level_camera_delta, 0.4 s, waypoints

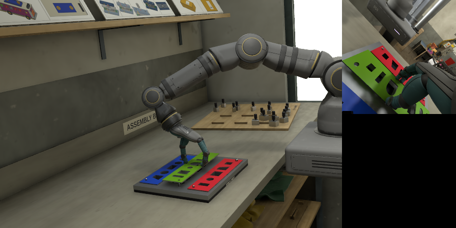R 29 384 1117, 1 100 1, 86 0 -51, 44, tips 12 11 105, 18 67 106, 3 69 105. Base. Camera 433, -2 21 98, 99 10 0

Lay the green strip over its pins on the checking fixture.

R499504499500500500485t501517498i500490499m500494499 B500500500
